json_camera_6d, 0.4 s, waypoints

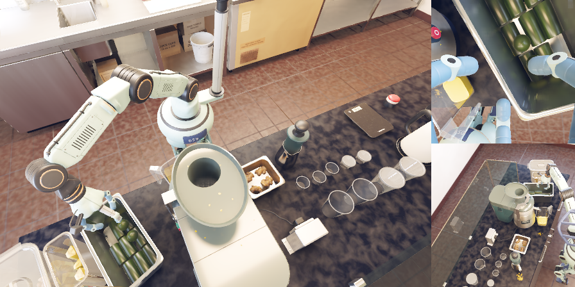R -345 246 718, 32 67 67, -88 -5 47, 59, tips 0 -38 139, 33 19 139, -33 19 139. Camera 967, -1 -56 -83
{"arm": {"position": [-0.345, 0.246, 0.718], "rotation": [-0.348, 0.745, -0.569, -0.880, -0.051, 0.472], "gripper": 0.059, "thumb": [0.000, -0.038, 0.139], "index": [0.033, 0.019, 0.139], "middle": [-0.033, 0.019, 0.139]}}

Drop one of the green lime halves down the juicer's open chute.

{"arm": {"position": [-0.372, 0.295, 0.775], "rotation": [-0.300, 0.769, -0.564, -0.917, -0.070, 0.392], "gripper": 0.059, "thumb": [0.000, -0.038, 0.139], "index": [0.032, 0.019, 0.139], "middle": [-0.033, 0.019, 0.139]}}
